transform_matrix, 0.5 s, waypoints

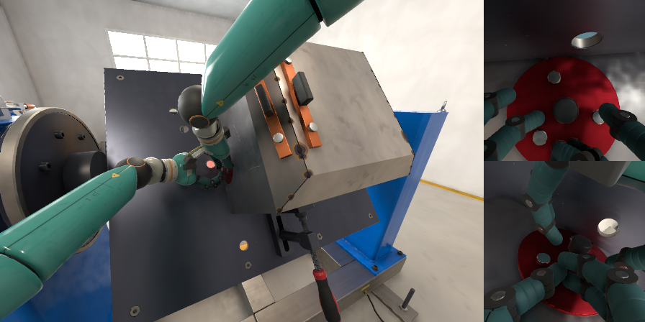R 668 59 892, 71 -7 -70, 55 67 49, 0, tips 0 -6 144, 12 2 146, -12 5 147. L 695 86 867, 73 -65 -22, 43 20 88, 66, tips 0 42 146, 12 -55 147, -12 -27 147. Base. Head 0 20. Camera 200 1 1064, 94 0 -34, 0 -100 0
right matrix: -0.438 0.554 0.708 0.668 0.736 0.673 -0.071 0.059 -0.516 0.491 -0.702 0.892; gripper: 0.000; thumb: 0.000 -0.006 0.144; index: 0.012 0.002 0.146; middle: -0.012 0.005 0.147
left matrix: 0.526 0.433 0.732 0.695 0.738 0.196 -0.646 0.086 -0.423 0.880 -0.216 0.867; gripper: 0.066; thumb: 0.000 0.042 0.146; index: 0.012 -0.055 0.147; middle: -0.012 -0.027 0.147
base: 0.000 0.000 0.000
head: -0.001 0.348

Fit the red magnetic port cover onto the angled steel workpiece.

right matrix: -0.424 0.562 0.710 0.673 0.740 0.667 -0.086 0.051 -0.521 0.489 -0.699 0.892; index: 0.012 0.001 0.145; middle: -0.012 0.001 0.145
left matrix: 0.527 0.433 0.732 0.696 0.738 0.195 -0.646 0.083 -0.422 0.880 -0.217 0.868; gripper: 0.042; thumb: 0.000 0.029 0.146; index: 0.012 -0.033 0.147; middle: -0.012 -0.026 0.147
base: 0.000 0.000 0.001
